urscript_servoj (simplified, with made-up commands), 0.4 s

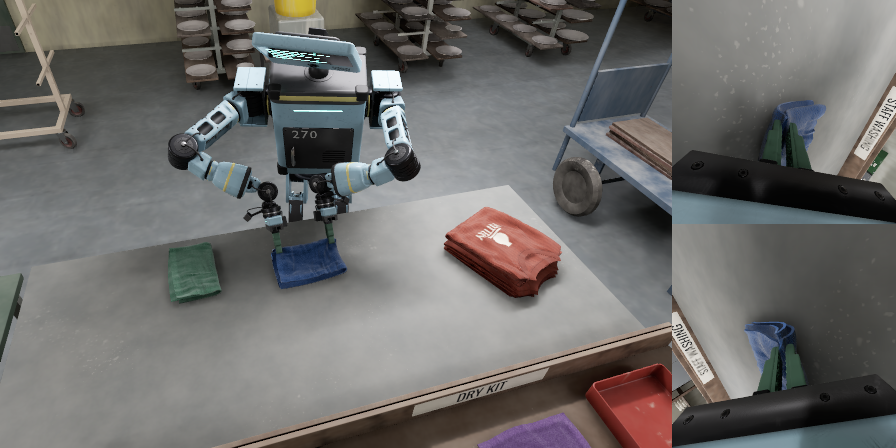R joints 96 41 -114 120 27 -60 -4, 461 -134 861, 56 18 -81, -77 -24 -59, 7. L joints 101 9 -121 115 43 -89 45, 407 50 860, 56 17 -81, 78 24 58, 8. Torso joints 477. Base. Camera 1621 26 2004, -75 3 -66, 1 100 3
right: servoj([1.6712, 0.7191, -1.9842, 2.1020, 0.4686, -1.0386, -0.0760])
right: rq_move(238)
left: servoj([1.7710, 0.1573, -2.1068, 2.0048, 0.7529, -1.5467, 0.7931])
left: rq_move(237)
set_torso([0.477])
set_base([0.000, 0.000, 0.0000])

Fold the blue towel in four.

right: servoj([1.5703, 0.7648, -2.0232, 2.1672, 0.1661, -1.0780, 0.0577])
right: rq_move(244)
left: servoj([1.7145, 0.0538, -2.1903, 2.0067, 0.6479, -1.6752, 0.9322])
left: rq_move(241)
set_base([0.000, 0.000, -0.0001])
